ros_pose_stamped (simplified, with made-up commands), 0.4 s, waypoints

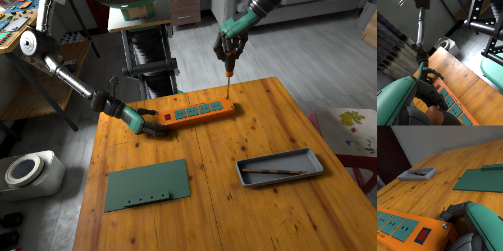R 475 31 705, -24 80 -55, 96 28 -1, 68, tips 15 7 125, 24 91 125, 6 90 125, -10 43 56, -22 42 51. L 429 298 898, 4 -3 -100, 15 99 -3, 24, tips 16 -28 124, 23 -65 125, 6 -67 126, -10 -43 56, -21 -38 54. Base. Camera 969 127 1237, -64 1 -77, 13 99 -10
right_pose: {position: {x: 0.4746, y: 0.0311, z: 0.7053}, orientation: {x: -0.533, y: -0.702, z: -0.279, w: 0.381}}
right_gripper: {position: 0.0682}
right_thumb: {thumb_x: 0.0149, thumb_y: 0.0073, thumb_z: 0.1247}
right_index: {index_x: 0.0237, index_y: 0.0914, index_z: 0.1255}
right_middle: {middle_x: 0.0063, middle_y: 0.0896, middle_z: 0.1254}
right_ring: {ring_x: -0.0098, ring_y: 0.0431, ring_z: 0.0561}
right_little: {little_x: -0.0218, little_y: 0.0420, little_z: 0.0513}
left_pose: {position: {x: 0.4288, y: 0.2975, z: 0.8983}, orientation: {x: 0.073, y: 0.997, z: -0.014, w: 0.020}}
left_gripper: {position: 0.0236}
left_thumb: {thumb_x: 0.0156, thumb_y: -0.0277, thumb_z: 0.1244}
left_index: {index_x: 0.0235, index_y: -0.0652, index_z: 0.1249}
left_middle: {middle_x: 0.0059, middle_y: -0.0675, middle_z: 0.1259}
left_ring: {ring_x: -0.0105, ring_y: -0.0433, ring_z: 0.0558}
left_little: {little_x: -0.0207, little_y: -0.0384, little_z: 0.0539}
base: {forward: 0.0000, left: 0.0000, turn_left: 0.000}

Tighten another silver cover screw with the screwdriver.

right_pose: {position: {x: 0.4746, y: 0.0313, z: 0.7054}, orientation: {x: -0.532, y: -0.702, z: -0.278, w: 0.382}}
right_gripper: {position: 0.0537}
right_thumb: {thumb_x: 0.0166, thumb_y: 0.0364, thumb_z: 0.1214}
right_index: {index_x: 0.0228, index_y: 0.0756, index_z: 0.1253}
right_middle: {middle_x: 0.0064, middle_y: 0.0745, middle_z: 0.1232}
right_ring: {ring_x: -0.0100, ring_y: 0.0425, ring_z: 0.0557}
right_little: {little_x: -0.0214, little_y: 0.0419, little_z: 0.0513}
left_pose: {position: {x: 0.4282, y: 0.2921, z: 0.8989}, orientation: {x: -0.347, y: 0.938, z: -0.004, w: 0.029}}
left_gripper: {position: 0.0088}
left_thumb: {thumb_x: 0.0169, thumb_y: -0.0544, thumb_z: 0.1151}
left_index: {index_x: 0.0216, index_y: -0.0536, index_z: 0.1209}
left_middle: {middle_x: 0.0057, middle_y: -0.0522, middle_z: 0.1199}
left_ring: {ring_x: -0.0106, ring_y: -0.0434, ring_z: 0.0555}
left_little: {little_x: -0.0198, little_y: -0.0384, little_z: 0.0540}
base: {forward: 0.0000, left: -0.0001, turn_left: 0.000}
